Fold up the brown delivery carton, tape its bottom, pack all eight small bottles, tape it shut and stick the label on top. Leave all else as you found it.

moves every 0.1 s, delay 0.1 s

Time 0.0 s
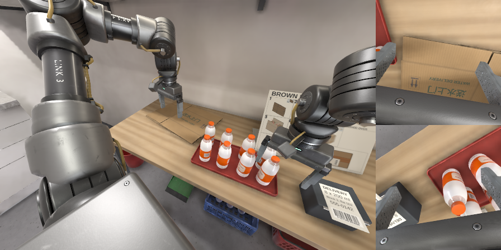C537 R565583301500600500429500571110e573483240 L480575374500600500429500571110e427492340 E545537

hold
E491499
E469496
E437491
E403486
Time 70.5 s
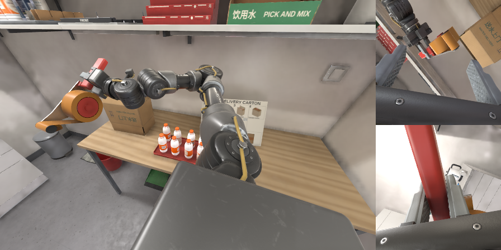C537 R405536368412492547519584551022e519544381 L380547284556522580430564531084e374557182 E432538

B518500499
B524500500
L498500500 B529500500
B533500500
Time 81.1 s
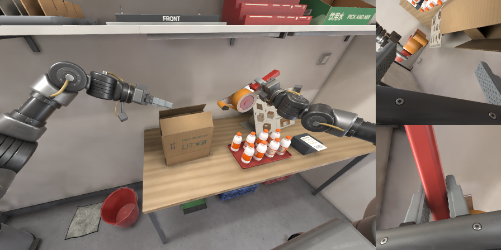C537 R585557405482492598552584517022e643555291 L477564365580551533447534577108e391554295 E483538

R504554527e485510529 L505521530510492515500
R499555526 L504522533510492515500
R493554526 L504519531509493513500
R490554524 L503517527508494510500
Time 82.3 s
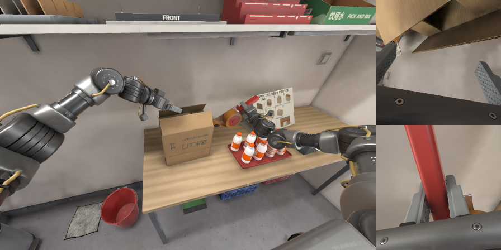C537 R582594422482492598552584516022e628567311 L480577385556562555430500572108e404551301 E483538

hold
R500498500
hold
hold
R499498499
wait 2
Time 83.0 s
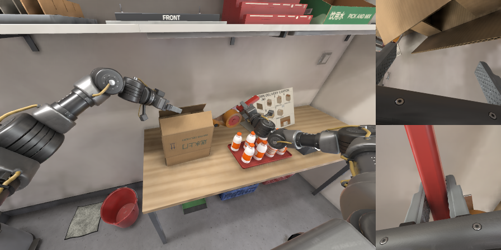C537 R582594422482492598552584516022e628567311 L480577385556562555430500572108e404551301 E483538

R500498497500501501500 L500510499
R501498496 L500520498500501500500
R501499497500501501500 L499524499
L499517499
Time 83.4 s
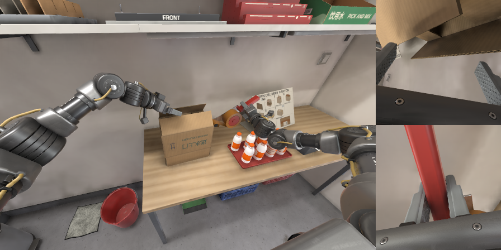C537 R582593421483492598552584516022e628567311 L480583385557562554431500572108e404555301 E483538

L500510499
L499507498500500500475
L492511498
L486519497500500500460
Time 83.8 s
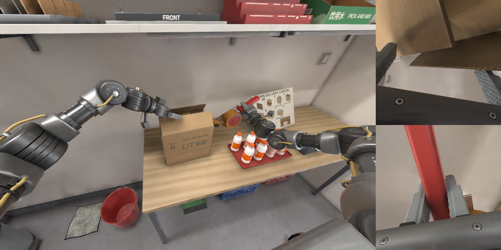C537 R582594421483492598552584516022e628567311 L479587385557561554431500572108e402558300 E483538

L488525498500500500460e490515495
L496527500499500500460e496514496
L500529501499500500500e501514499
R498500500 L503529501499500500460
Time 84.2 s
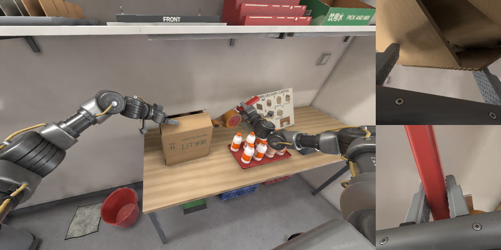C537 R582594422483492598552584516022e628567312 L477595385558560555431500572086e400564299 E483538

R489500497 L503526500499500501471
R479500495 L500522500
R475499494
R479498495 L498511500
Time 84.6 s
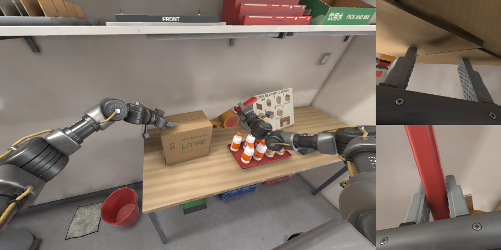C537 R575594419483492598552584516022e627568313 L478600385558560555431500572057e400567299 E483538

R487497497 L499511500
R494494499
R494489500
R493483500
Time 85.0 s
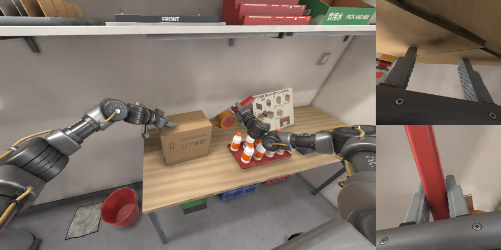C537 R573592419484492598553583516022e626568313 L478600385558560555431500572057e399567299 E483538

R492480500
R492478499e503489500
R492476499500499500500e504486498
R489469498501499496500
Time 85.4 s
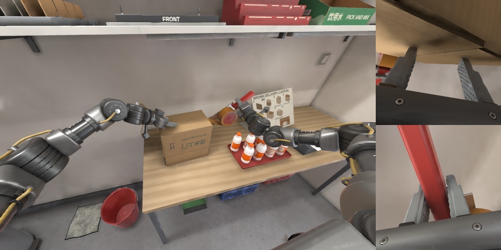C537 R572584418483492598555582516023e627563312 L478600385558560555431500572057e400567299 E483538

R482456496504500487500
R472442493507500478500
R461437490509499471500
R451440486511499467500e491474510
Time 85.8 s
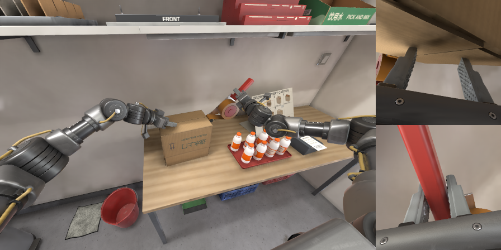C537 R560560415479488597580556524022e629556312 L478600385558560555431500572057e400567299 E483538

R442451484511500465500
R437462483511500464500 L500511500
R436476483510500467500
R437487483510500470500
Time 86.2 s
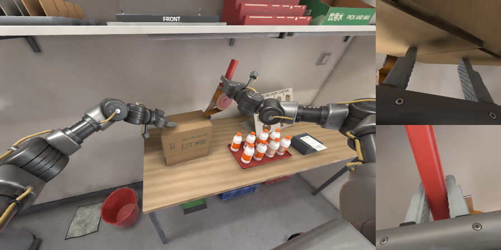C537 R536547407473486595596508528022e620548320 L478600385558560555431500572057e400567299 E483538

R437497483508500474500e460490529
R437503483507500478500e454491530 L496506500498500501500
R433505482506499480500e447492529 L485482495501501498500
R427507480506499480500e437491530 L470456489504501495494
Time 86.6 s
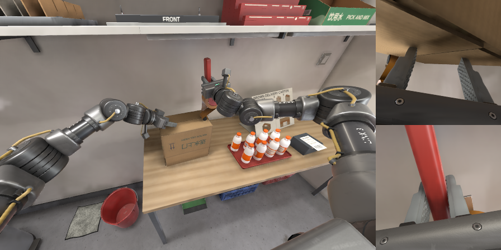C537 R513547401469486594594479527022e602544332 L476599384559559555431500573057e397567298 E483538

R425510479506500481500 L450441483506501493500
R425512477505500482500 L433449477506501493492
R426514478505500482500 L418462475506501493500
R427516480505500483500 L412473474506501493493e439502449
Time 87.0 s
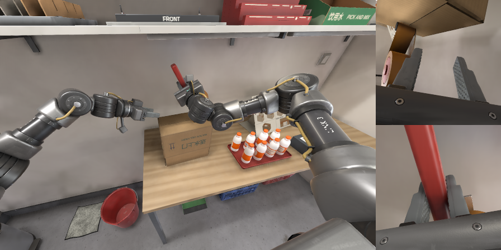C537 R484550392465488593584451525022e574538341 L452578376564548559432500573044e376564286 E483538

R429519481505500483500 L408478473506501493500e443500446
R431521480505500483500 L408478472506501494492
R433523479505500483500 L408478472506501494500
R434524480505500484500 L408478472506501494493
